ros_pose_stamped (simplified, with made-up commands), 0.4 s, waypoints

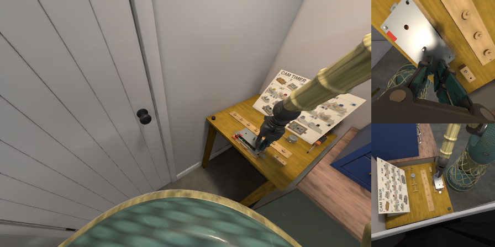R 565 -306 873, 1 0 -100, -27 -96 0, 15. Camera 129 14 1413, 69 12 -72, 17 -98 0
pose: {position: {x: 0.5649, y: -0.3065, z: 0.8728}, orientation: {x: -0.990, y: 0.139, z: -0.003, w: 0.000}}
gripper: {position: 0.0151}

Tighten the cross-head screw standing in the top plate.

pose: {position: {x: 0.5627, y: -0.2939, z: 0.8712}, orientation: {x: -0.951, y: -0.308, z: -0.003, w: 0.001}}
